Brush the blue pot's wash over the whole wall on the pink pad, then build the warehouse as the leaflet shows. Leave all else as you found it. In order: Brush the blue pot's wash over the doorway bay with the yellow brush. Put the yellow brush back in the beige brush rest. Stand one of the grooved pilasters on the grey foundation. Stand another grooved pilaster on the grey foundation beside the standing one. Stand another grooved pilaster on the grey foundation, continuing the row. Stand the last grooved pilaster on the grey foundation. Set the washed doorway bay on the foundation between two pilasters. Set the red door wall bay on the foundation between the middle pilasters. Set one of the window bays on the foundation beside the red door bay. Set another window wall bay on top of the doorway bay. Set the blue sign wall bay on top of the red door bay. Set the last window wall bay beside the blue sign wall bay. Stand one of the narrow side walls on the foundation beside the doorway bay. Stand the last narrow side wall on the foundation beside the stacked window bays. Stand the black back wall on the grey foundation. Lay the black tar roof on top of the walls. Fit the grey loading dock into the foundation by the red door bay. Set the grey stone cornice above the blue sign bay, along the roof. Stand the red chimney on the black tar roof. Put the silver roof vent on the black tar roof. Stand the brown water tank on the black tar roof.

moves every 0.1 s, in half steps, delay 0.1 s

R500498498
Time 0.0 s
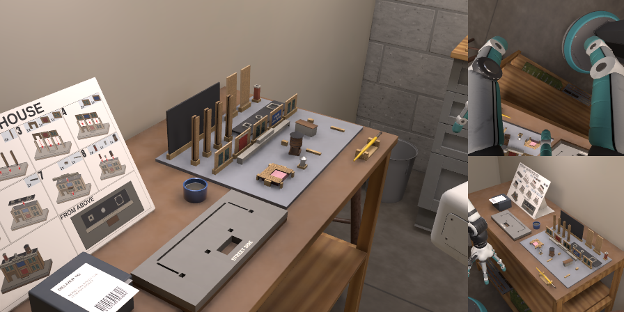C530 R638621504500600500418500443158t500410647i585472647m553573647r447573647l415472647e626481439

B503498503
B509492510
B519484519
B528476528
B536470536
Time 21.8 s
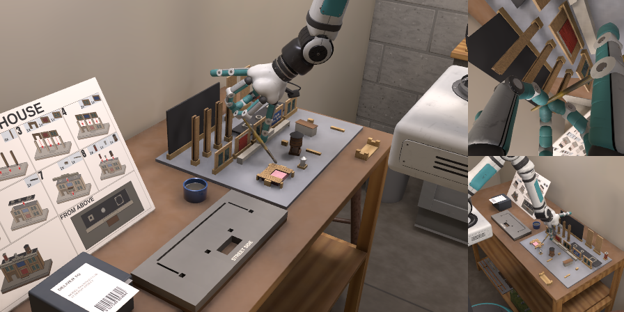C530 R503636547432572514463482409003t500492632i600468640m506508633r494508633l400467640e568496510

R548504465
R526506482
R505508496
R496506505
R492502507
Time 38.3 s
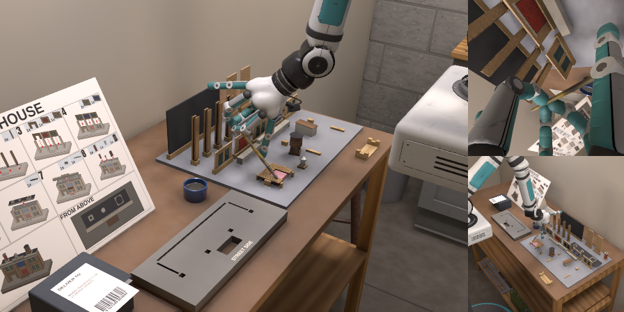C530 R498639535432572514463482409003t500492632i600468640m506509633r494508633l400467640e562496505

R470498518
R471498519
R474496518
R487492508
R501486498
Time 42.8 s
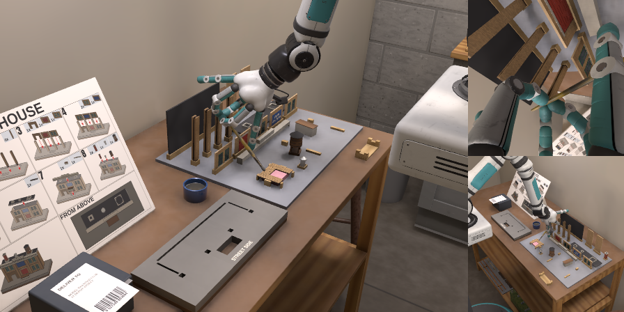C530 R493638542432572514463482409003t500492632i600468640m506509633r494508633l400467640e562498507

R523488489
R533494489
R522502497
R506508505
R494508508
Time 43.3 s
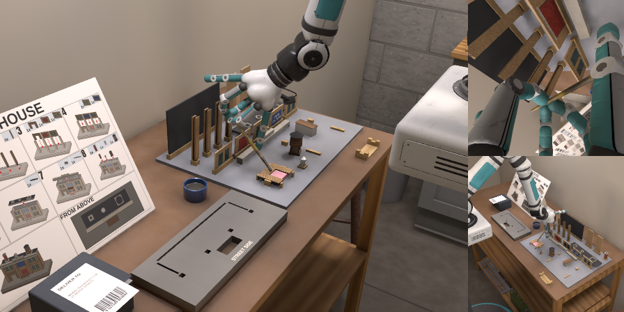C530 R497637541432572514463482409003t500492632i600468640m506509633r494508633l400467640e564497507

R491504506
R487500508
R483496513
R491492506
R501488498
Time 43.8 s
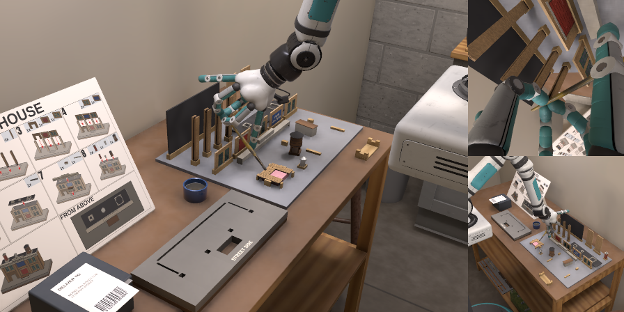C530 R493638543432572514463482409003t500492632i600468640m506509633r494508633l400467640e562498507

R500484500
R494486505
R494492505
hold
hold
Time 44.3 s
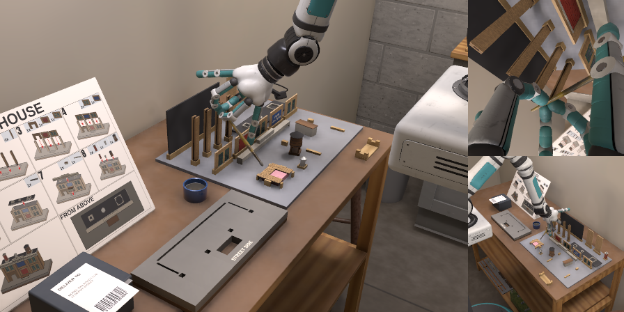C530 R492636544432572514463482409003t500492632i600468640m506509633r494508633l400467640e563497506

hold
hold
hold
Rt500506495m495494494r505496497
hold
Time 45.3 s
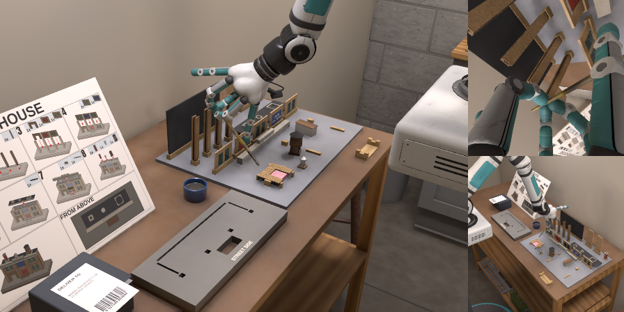C530 R486632538430570513465482408003t500492632i600468640m506508633r494508633l400467640e561495502

R429474438501494513500
R423480439501494513500
R423488443501494513500
R426494448501494513500
R441502459
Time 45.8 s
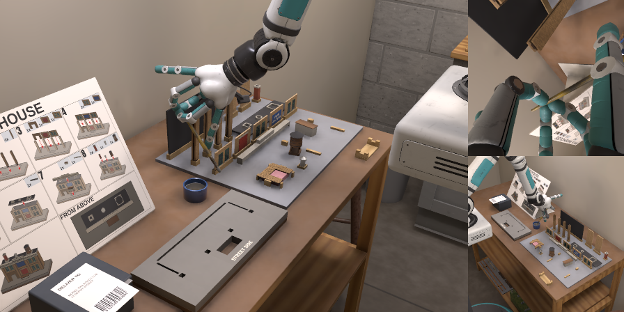C530 R465627522422562510472479406003t500492632i600468640m506508633r494508633l400467640e552497493

R461506472499498504500
R482504487
hold
hold
hold
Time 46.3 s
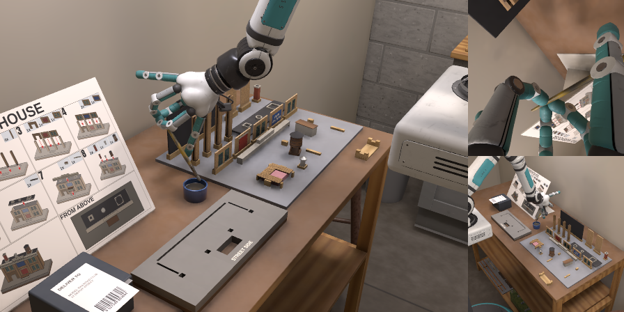C530 R459629518421560509473478406003t500492632i600468640m506508633r494508633l400467640e549499491

hold
hold
hold
hold
R503496502
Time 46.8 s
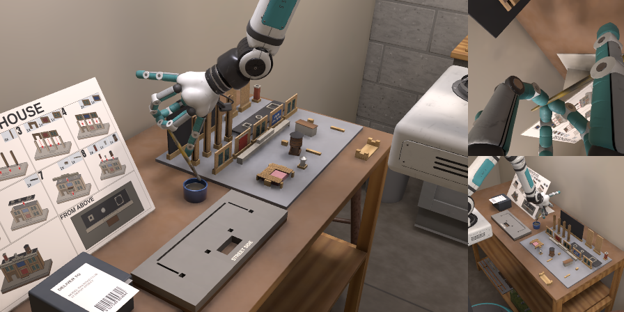C530 R459629518421560509473478406003t500492632i600468640m506508633r494508633l400467640e549499491

hold
hold
hold
R501508498
R500518497
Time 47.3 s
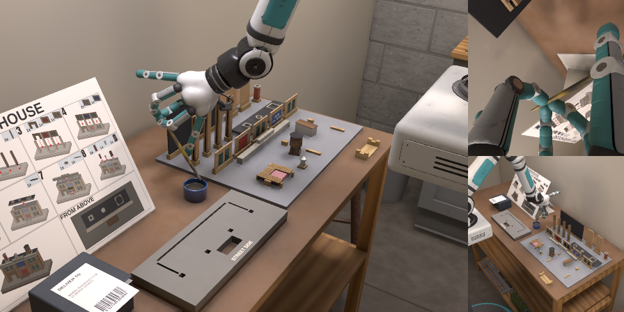C530 R459629518421560509473478406003t500492632i600468640m506508633r494508633l400467640e549500491

R498526499
R502528501
R504526501
R504520501
R503510500
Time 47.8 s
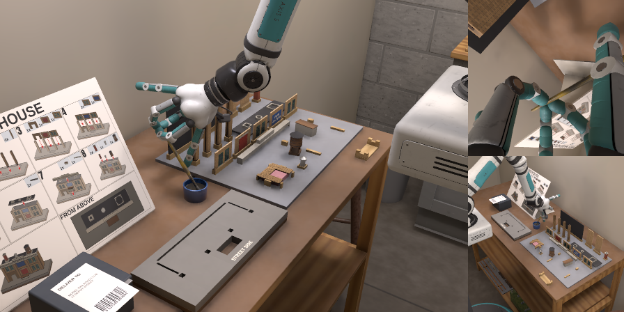C530 R459636518421560509473478406003t500492632i600468640m506508633r494508633l400467640e545505493

R503502500
hold
R503494500
R503482500
R504468501
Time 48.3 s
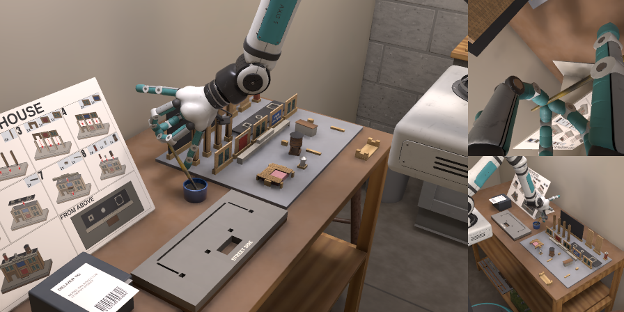C530 R459636518421560509473478406003t500492632i600468640m506508633r494508633l400467640e545505493

R504462501
R506462502
R527470507501502498500
R554482515501502496500t500506496m494493493r504496497
R579494521499504492500
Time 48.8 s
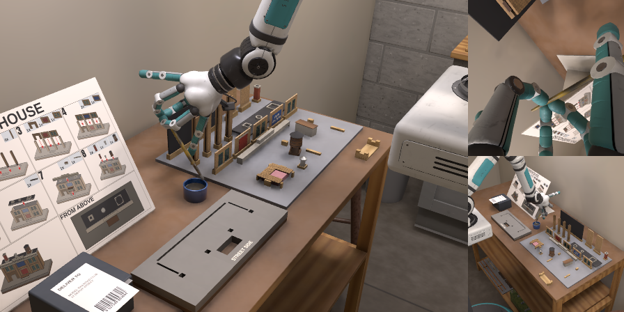C530 R465628519422562510472479406003t500492632i600468640m506508633r494508633l400467640e552497492

R594504524498506489500
R601512524499506487500
R601516524499506487500
R595520525498504489500
R589522523499504492500
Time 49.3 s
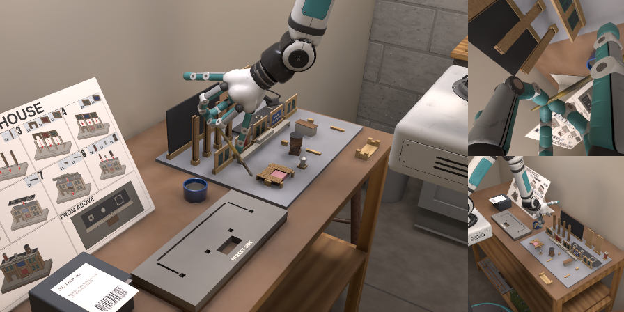C530 R491632526430570513465482408003t500492632i600468640m506508633r494508633l400467640e561492497

R571520518499504494500
R551516512
R525508506
R509502502501500498500
hold
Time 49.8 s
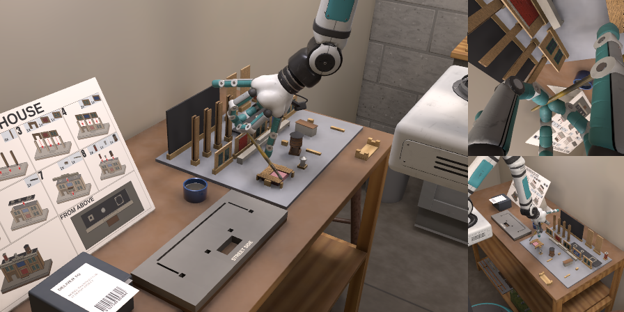C530 R502635529432572514463482409003t500492632i600468640m506508633r494508633l400467640e565492501

hold
hold
R503498500
R499504502
R491514508
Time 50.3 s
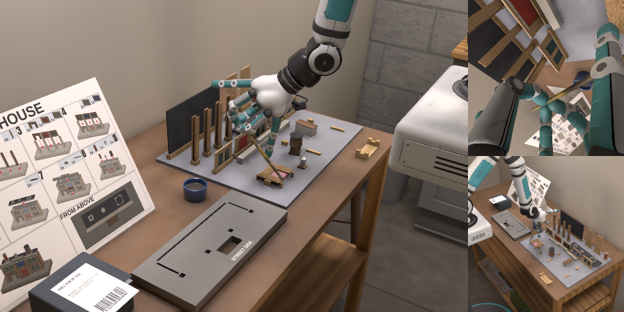C530 R502636529432572514463483409003t500492632i600468640m506508633r494508633l400467640e564493501

R489516512
R490508510
R490502510
R479500515
R471498519
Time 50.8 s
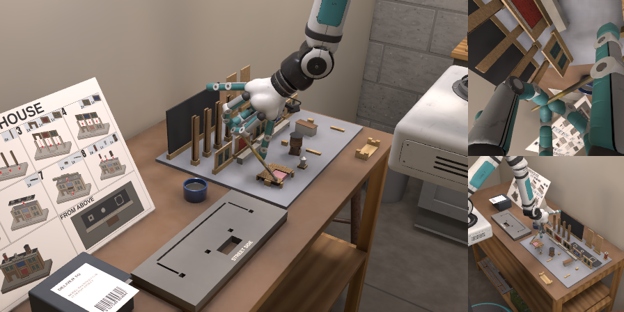C530 R497639532432572514463483409003t500492632i600468640m506508633r494508633l400467640e562496503

R470498520
R471498519
R471498519
R481494513
R496488502
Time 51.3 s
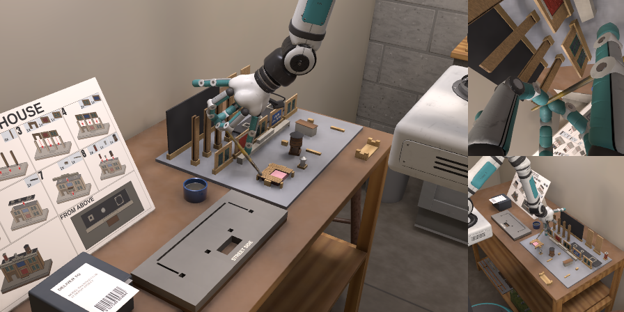C530 R489638537432572514463483409003t500492632i600468640m506508633r494508633l400467640e559498504

R517486490
R540488480
R555494473
R557500473
R541506481
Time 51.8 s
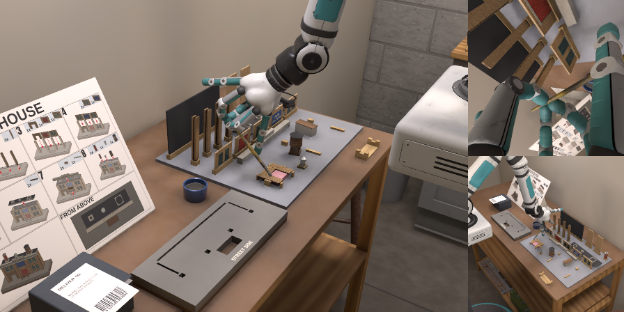C530 R499637532432572514463483409003t500492632i600468640m506508633r494508633l400467640e563494502

R516508495
R500508503
R495506506
R488502509
R479498515
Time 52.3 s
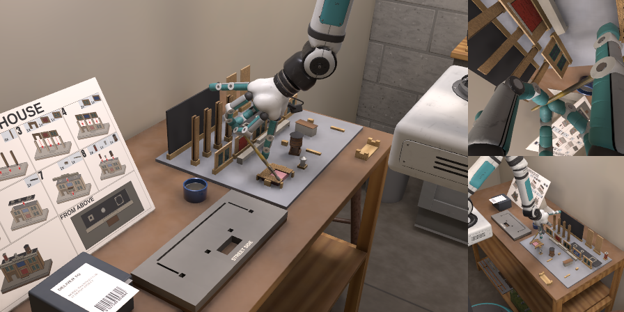C530 R499639532432572514463483409003t500492632i600468640m506508633r494508633l400467640e562496504

R471498519
R469498519
R470498518
R471498519
R481494513
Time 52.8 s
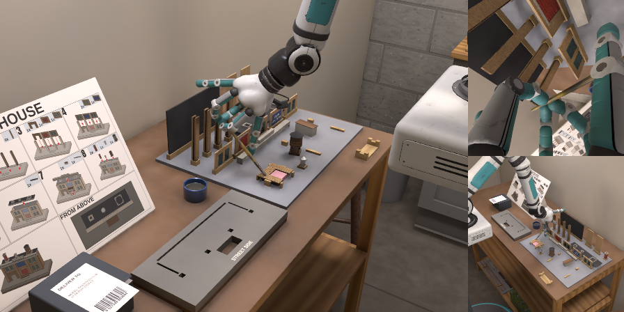C530 R491639537432572514463483409003t500492632i600468640m506508633r494508633l400467640e560498504

R496488502
R517486490
R541488481
R555494476
R557500473
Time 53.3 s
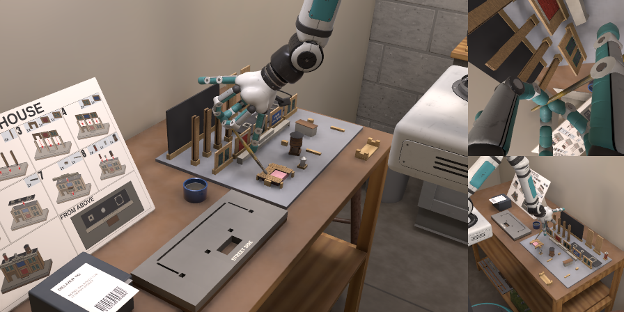C530 R497636535432572514463483409003t500492632i600468640m506508633r494508633l400467640e563495503

R541506481
R518508496
R499508504
R494506505
R488502509
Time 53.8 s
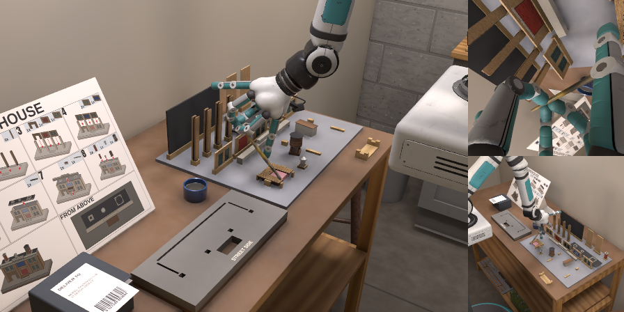C530 R501639533432572514463483409003t500492632i600468640m506508633r494508633l400467640e563495504

R479498515
R473498517
R469498519
R471498519
R471498519
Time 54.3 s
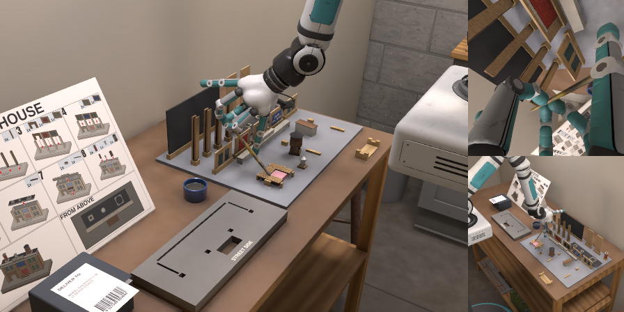C530 R493639538432572514463483409003t500492632i600468640m506508633r494508633l400467640e561498505

R481494513
R494488501
R504486495
R505492496
hold
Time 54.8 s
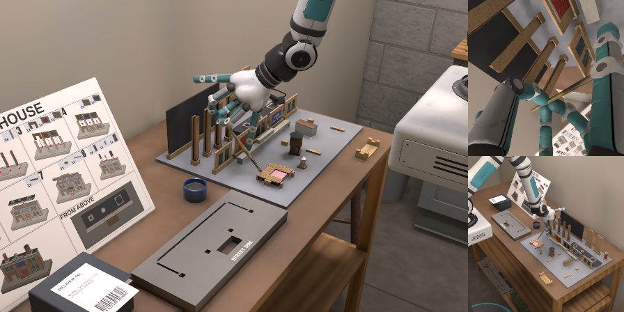C530 R491637539432572514463483409003t500492632i600468640m506508633r494508633l400467640e561497504

hold
hold
R525494489
R549492477
R558496471
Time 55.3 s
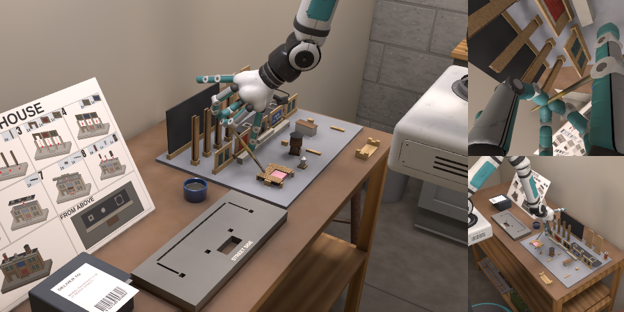C530 R494637537432572514463483409003t500492632i600468640m506508633r494508633l400467640e562496504

R553504475
R531508488
R507508500t500506495m494494494r503495497
R494508505
R491504506
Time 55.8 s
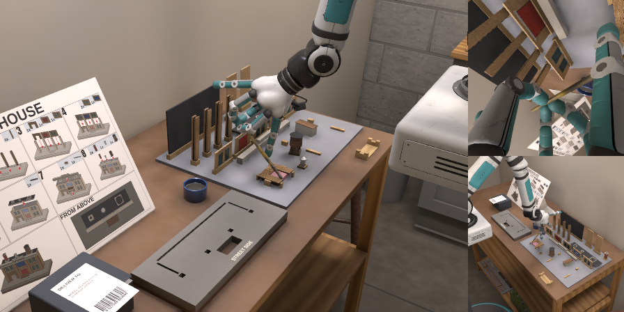C530 R502638534432572514463483409003t500492632i600468640m506508633r494508633l400467640e564495505

R485500511
R475498517
R470498520
R470498520
R471498519
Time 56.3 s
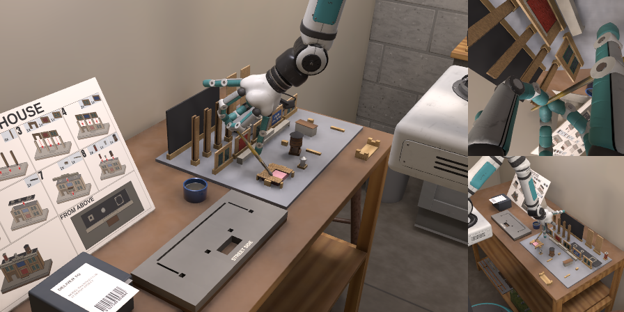C530 R495639538432572514463483409003t500492632i600468640m506508633r494508633l400467640e562497505

R474496515
R487490508
R504486498
R524490491
R533496489
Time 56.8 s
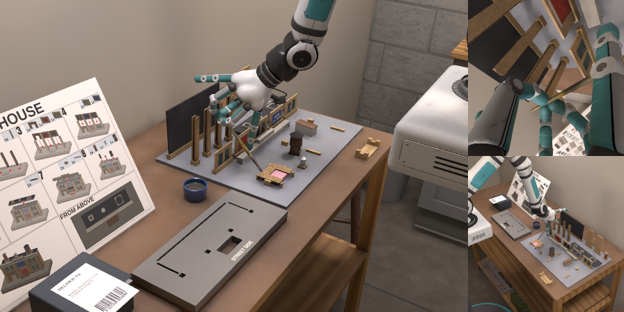C530 R493637539432572514463483409003t500492632i600468640m506508633r494508633l400467640e562497505

R522502497
R505508504
R495508506
R492504507
R486500509
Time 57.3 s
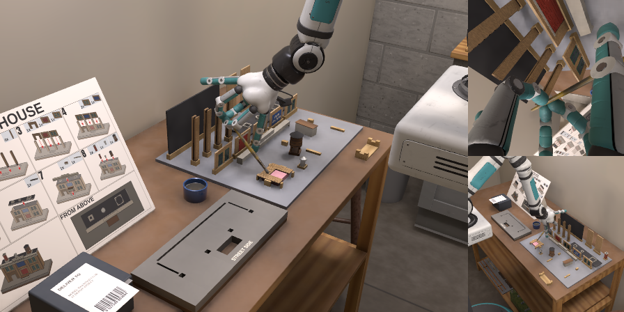C530 R494639540432572514463483409003t500492632i600468640m506508633r494508633l400467640e562498506

R482496511
R491492506
R505488496
R523490489
R534494488
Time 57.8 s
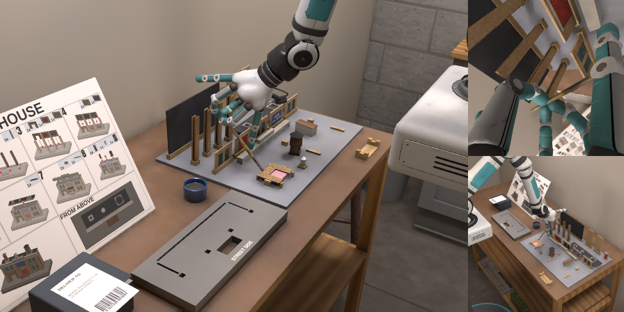C530 R494637540432572514463483409003t500492632i600468640m506508633r494508633l400467640e562497505

R521502495
R503508502
R494508505
R492504507
R487500511
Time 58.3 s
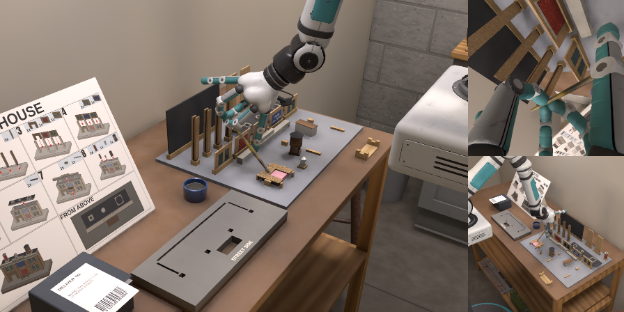C530 R495639541432572514463483409003t500492632i600468640m506508633r494508633l400467640e562498507

R482496511
R489490505
R505488496
R524490491
R533496489
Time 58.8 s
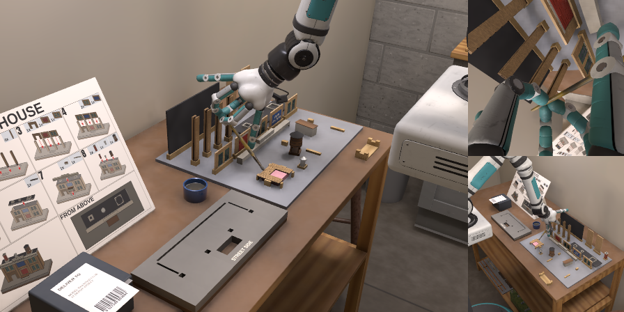C530 R494637541432572514463483409003t500492632i600468640m506508633r494508633l400467640e563497506

R521502495
R506506502
R495506506
R492504507
R486502509
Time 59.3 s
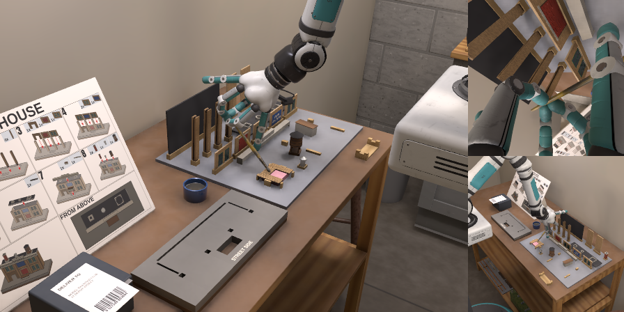C530 R495638541432572514463483409003t500492632i600468640m506508633r494508633l400467640e563498507

R482498511
R491492506
R502486497
hold
hold
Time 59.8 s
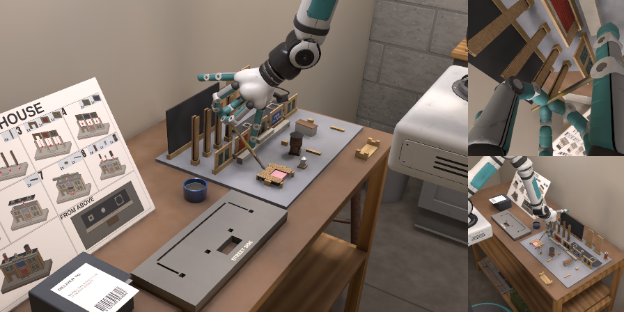C530 R493637543432572514463483409003t500492632i600468640m506508633r494508633l400467640e563497506

hold
hold
hold
hold
hold
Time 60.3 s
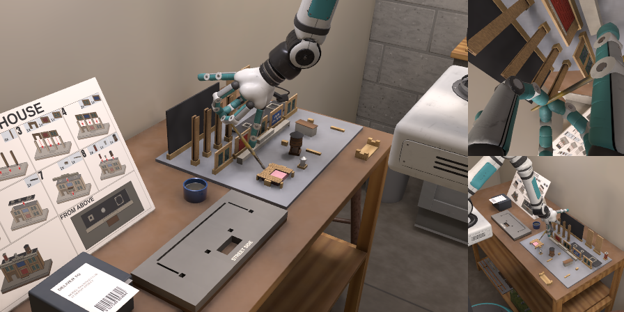C530 R493637543432572514463483409003t500492632i600468640m506508633r494508633l400467640e563497506

R502498497
hold
hold
hold
R519498494
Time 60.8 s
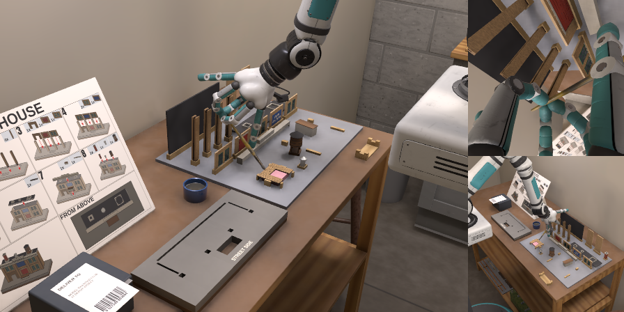C530 R493637542432572514463483409003t500492632i600468640m506508633r494508633l400467640e563497506

R532498491
R524502495
R506506502
R495506506
R491504508
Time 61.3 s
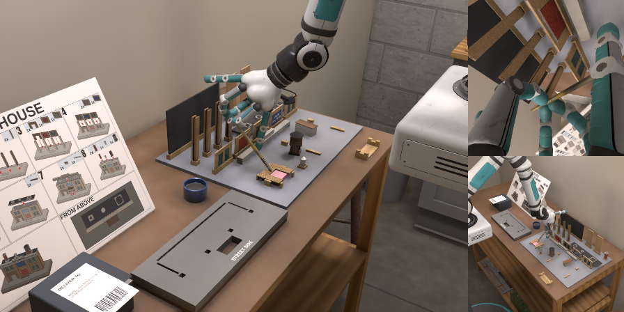C530 R497638542432572514463483409003t500492632i600468640m506508633r494508633l400467640e563497507

R486502509
R482498511
R491492506
R505486496
R523488489
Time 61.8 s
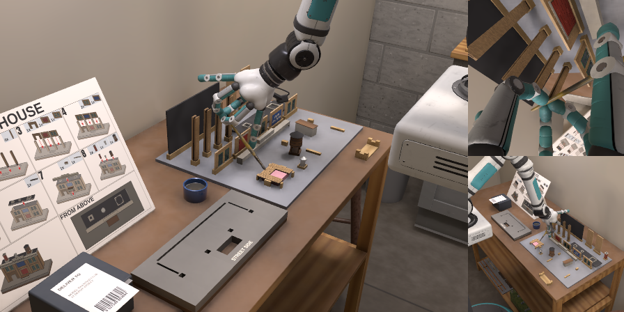C530 R494637543432572514463483409003t500492632i600468640m506508633r494508633l400467640e563498507

R533496489
R521504495
R503508502
R495506506
R492504507
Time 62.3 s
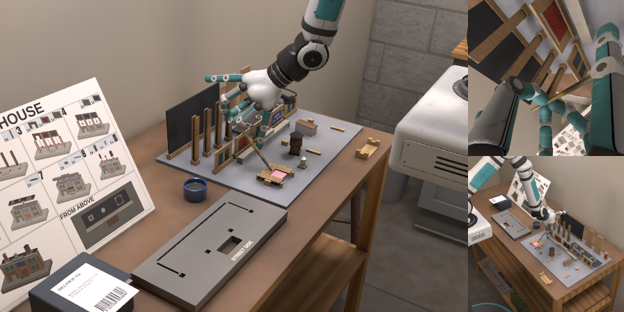C530 R497638543432572514463483409003t500492632i600468640m506508633r494508633l400467640e564498508

R486500509
R482496511
R492492504
R505488496
R523490489
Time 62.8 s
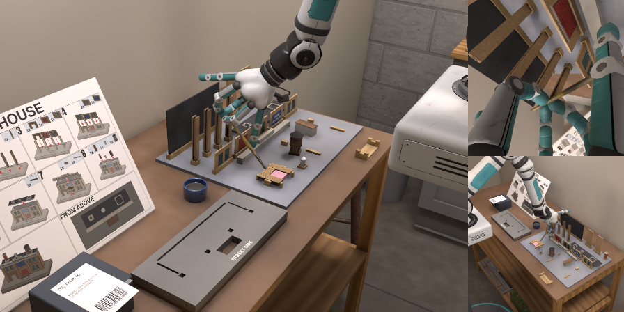C530 R494637544432572514463483409003t500492632i600468640m506508633r494508633l400467640e563498507

R531494488
R522502494
R505508504
R495508506
R492504507
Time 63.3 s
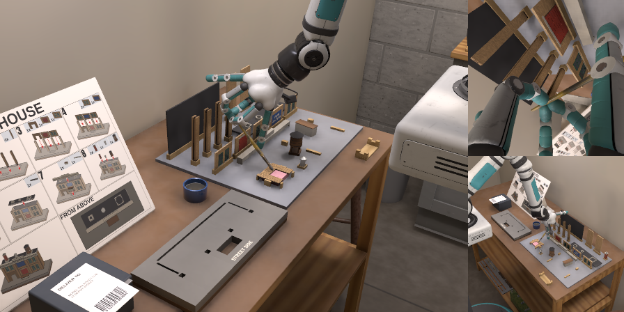C530 R498638543432572514463483409003t500492632i600468640m506508633r494508633l400467640e564498508

R486498509
R482496511
R489492505
R504488495
R523490489
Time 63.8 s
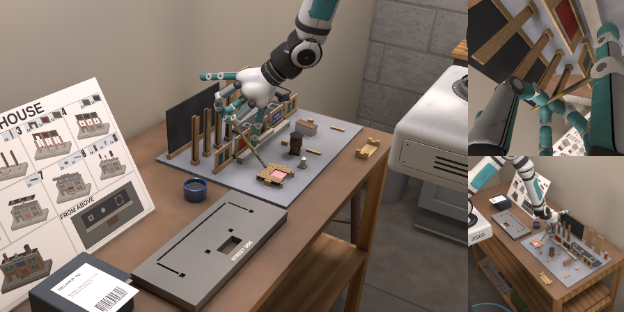C530 R495637545432572514463483409003t500492632i600468640m506508633r494508633l400467640e564498508

R533496489
R522502497
R505506504m494493493r504496497
R495508506
R492504507
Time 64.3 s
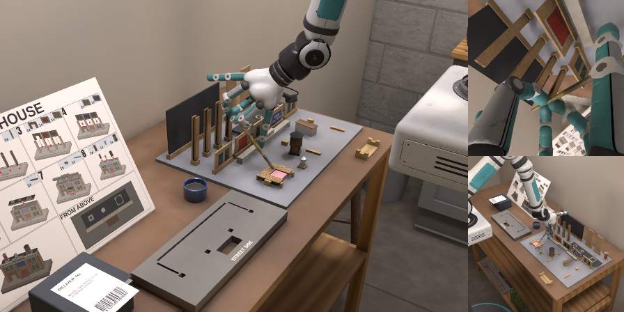C530 R498638544432572514463483409003t500492632i600468640m506508633r494508633l400467640e565498509

R486500509
R482496511
R491492506
R502488497
R508490493
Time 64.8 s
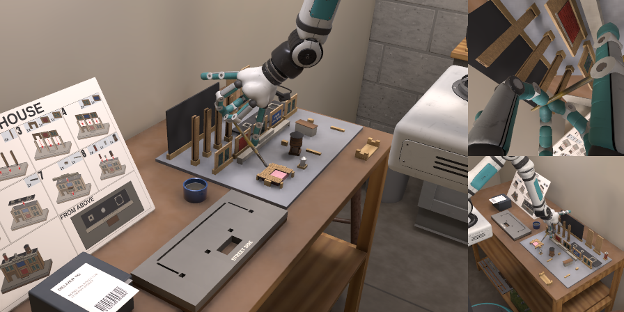C530 R495637546432572514463483409003t500492632i600468640m506508633r494508633l400467640e564498508

hold
hold
R500498500
hold
hold
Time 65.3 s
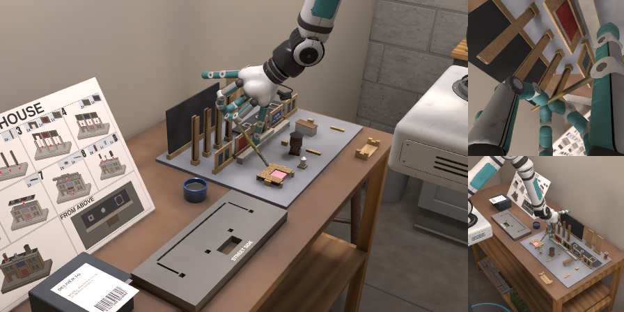C530 R495637546432572514463483409003t500492632i600468640m506508633r494508633l400467640e564498508

R519498494
R533500489
R524502495
R505506504
R494508505
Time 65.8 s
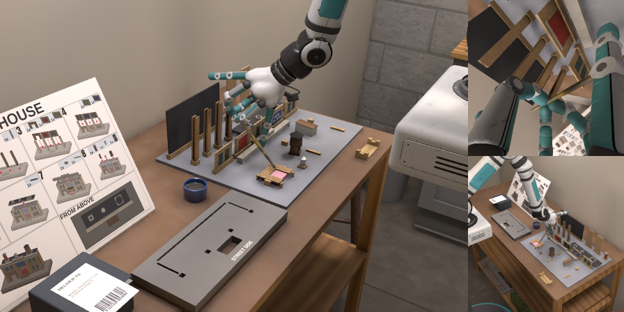C530 R499638545432572514463483409003t500492632i600468640m506508633r494508633l400467640e565497509

R491504506
R486500509
R483498513
R491492506
R506486495
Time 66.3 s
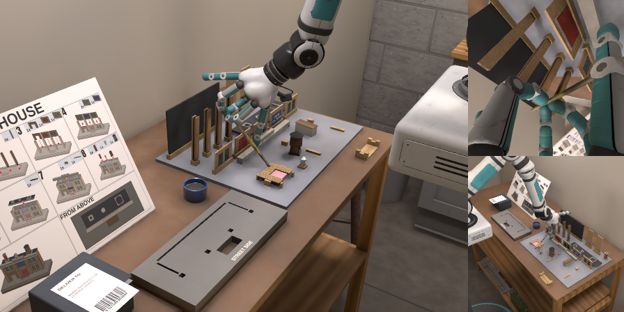C530 R495638547432572514463483409003t500492632i600468640m506508633r494508633l400467640e564499509

R530486482
R548490475
R556498474
R552504476
R531506488
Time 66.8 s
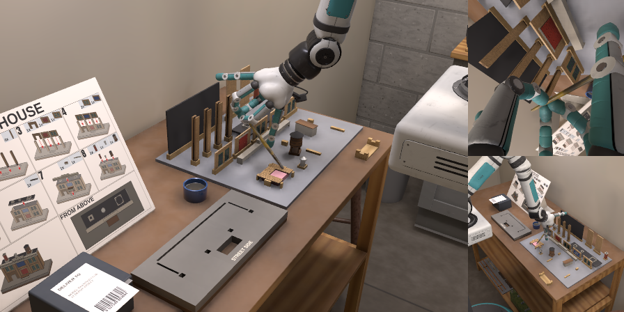C530 R507637541432572514463483409003t500492632i600468640m506508633r494508633l400467640e569495508

R506508499
R495508504
R492504507
R483500513
R474498515
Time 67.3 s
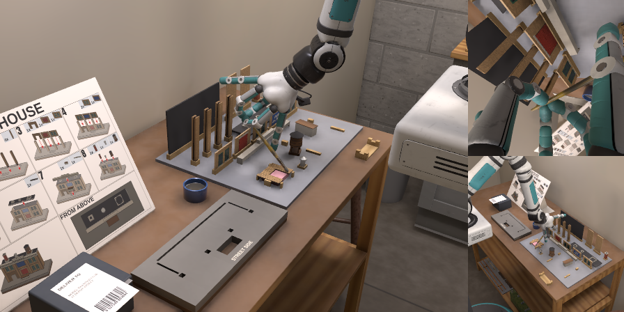C530 R505639543432572514463483409003t500492632i600468640m506508633r494508633l400467640e568497510

R470498518
R471498519
R471498519
R473496517
R487492508
